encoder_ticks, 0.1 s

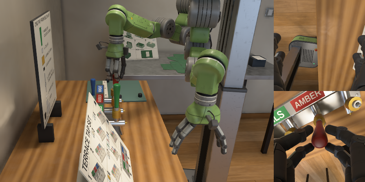R joints -49 19 78 13 124 142 -81, 417 196 250, 0 -1 -100, -26 -96 1, 19, tips 19 -17 147, 18 18 147, -18 18 146, -18 -18 147. L joints 85 -20 84 53 112 158 -146, 115 596 188, 0 0 -100, 99 13 0, 126, tips 18 74 147, 18 -74 147, -18 -74 147, -18 74 147. Torso joints 751. Base. Camera 278 1280 648, 4 -92 -39, -100 -6 4
1485,2262,2936,2194,3464,3661,1130,19,19,-17,147,18,18,147,-18,18,146,-18,-18,147,3017,1817,3005,2648,3317,3842,387,126,18,74,147,18,-74,147,-18,-74,147,-18,74,147,751,0,0,2048

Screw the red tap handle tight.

1487,2265,2955,2160,3483,3639,850,19,19,-18,147,18,18,146,-18,18,146,-18,-18,146,3017,1815,3011,2643,3322,3837,391,126,18,74,147,18,-74,147,-18,-74,147,-18,74,147,750,0,0,2048
